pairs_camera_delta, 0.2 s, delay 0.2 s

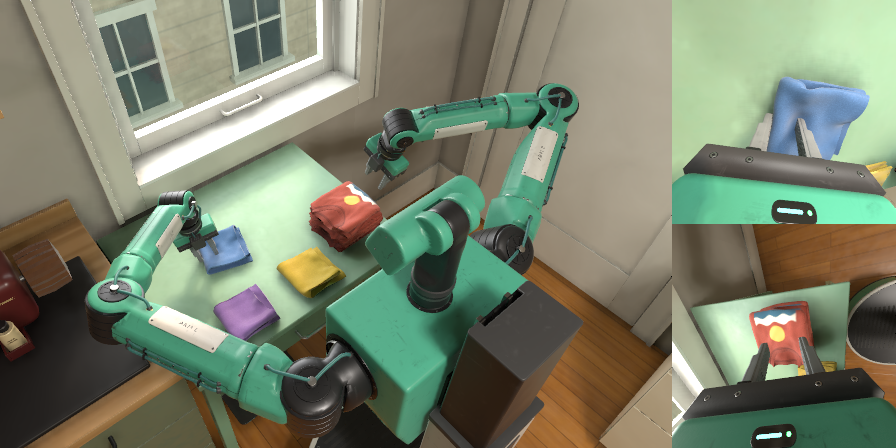R 105 -123 1400, -20 47 86, 62 74 -26, 44. L -354 81 1457, 16 61 78, 89 -43 14, 34. Base. Camera 1912, 1 -67 -74

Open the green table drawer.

R: position x=-1 y=+0 z=+0 | L: position x=+5 y=+0 z=+3 rotation rx=+1.0 ry=+1.5 rz=-1.3 grip=-11 | base forward=+0 left=+0 turn_left=+0.0
